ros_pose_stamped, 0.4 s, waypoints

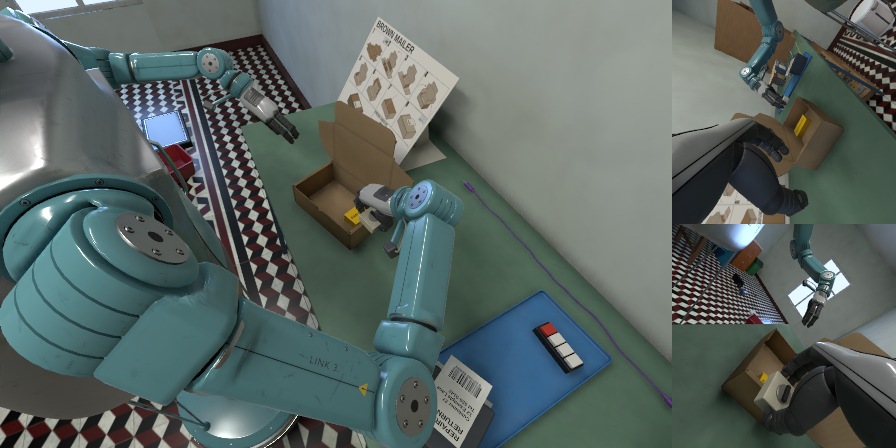R 451 -126 909, 17 18 -97, -3 98 18, 44, tips 15 17 124, 22 76 125, 4 76 125. L 436 211 947, 42 -15 -90, -8 98 -20, 55, tips 15 -12 124, 21 -82 125, 4 -82 125. Base. Camera 121 -430 1467, 36 49 -79, 78 -62 -2
right_pose: {position: {x: 0.4506, y: -0.1260, z: 0.9088}, orientation: {x: -0.007, y: 0.992, z: 0.090, w: 0.084}}
right_gripper: {position: 0.0436}
right_thumb: {thumb_x: 0.0149, thumb_y: 0.0174, thumb_z: 0.1241}
right_index: {index_x: 0.0216, index_y: 0.0758, index_z: 0.1252}
right_middle: {middle_x: 0.0037, middle_y: 0.0761, middle_z: 0.1250}
left_pose: {position: {x: 0.4360, y: 0.2106, z: 0.9468}, orientation: {x: -0.060, y: 0.972, z: -0.091, w: 0.209}}
left_gripper: {position: 0.0547}
left_thumb: {thumb_x: 0.0147, thumb_y: -0.0120, thumb_z: 0.1239}
left_index: {index_x: 0.0213, index_y: -0.0818, index_z: 0.1252}
left_middle: {middle_x: 0.0041, middle_y: -0.0816, middle_z: 0.1255}
base: {forward: 0.0000, left: 0.0000, turn_left: 0.000}

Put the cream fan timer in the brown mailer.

right_pose: {position: {x: 0.4442, y: -0.0106, z: 0.8921}, orientation: {x: -0.031, y: 0.995, z: 0.056, w: 0.079}}
right_gripper: {position: 0.0292}
right_thumb: {thumb_x: 0.0155, thumb_y: 0.0273, thumb_z: 0.1227}
right_index: {index_x: 0.0211, index_y: 0.0696, index_z: 0.1243}
right_middle: {middle_x: 0.0037, middle_y: 0.0725, middle_z: 0.1241}
left_pose: {position: {x: 0.4360, y: 0.2106, z: 0.9468}, orientation: {x: -0.060, y: 0.972, z: -0.092, w: 0.209}}
left_gripper: {position: 0.0549}
left_thumb: {thumb_x: 0.0147, thumb_y: -0.0118, thumb_z: 0.1239}
left_index: {index_x: 0.0212, index_y: -0.0822, index_z: 0.1251}
left_middle: {middle_x: 0.0041, middle_y: -0.0821, middle_z: 0.1254}
base: {forward: -0.0001, left: 0.0001, turn_left: 0.000}
